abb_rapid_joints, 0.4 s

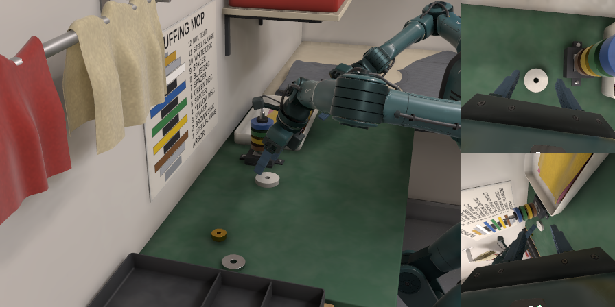R joints 104 69 -115 133 -135 21 -44, 448 -122 113, 59 66 -46, -31 -35 -89, 50. L joints 110 32 -117 104 79 -58 -115, 532 111 55, 42 -8 -90, -20 -98 0, 73. Torso joints 276. Base. Camera 229 1330 700, 28 -85 -44, -95 -30 -1
T_ROB_R: MoveAbsJ [104.4,69.2,-115.4,133.1,-134.9,20.9,-44.5], vmax, fine, tool0;
T_ROB_R: g_MoveTo 50.3;
T_ROB_L: MoveAbsJ [110.0,32.4,-116.8,104.2,78.9,-58.0,-115.1], vmax, fine, tool0;
T_ROB_L: g_MoveTo 72.9;
Set_torso [275.8];
Set_base [0.0,0.0,0.0];

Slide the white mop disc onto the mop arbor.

T_ROB_L: MoveAbsJ [109.2,32.1,-117.2,104.2,77.5,-57.9,-113.1], vmax, fine, tool0;
Set_base [-0.1,-0.2,0.0];
